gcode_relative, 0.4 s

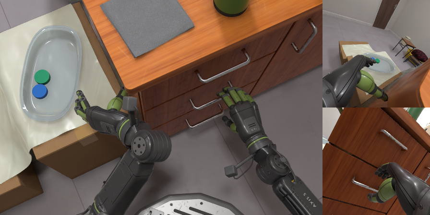R 475 73 464, 44 51 -74, 62 43 66, 63, tips 15 8 124, 21 86 125, 4 87 125, -12 86 122, -28 87 109. L 363 366 615, 78 36 -51, 48 -87 13, 96, tips 15 12 123, 21 -106 124, 4 -106 125, -13 -107 122, -28 -104 102. Camera 107 124 1485, 29 11 -95, 33 -94 -1

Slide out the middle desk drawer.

T1 G91 G1 X4.0 Y10.4 Z-14.5 A-5.4 B-3.0 C3.8 S40.3
T1 M100 (thumb) 0.0 7.6 0.1
T1 M100 (index) 0.0 -6.6 0.1
T1 M100 (middle) 0.0 -6.1 0.1
T1 M100 (ring) 0.0 -10.5 0.1
T1 M100 (little) 0.1 -9.6 -0.2
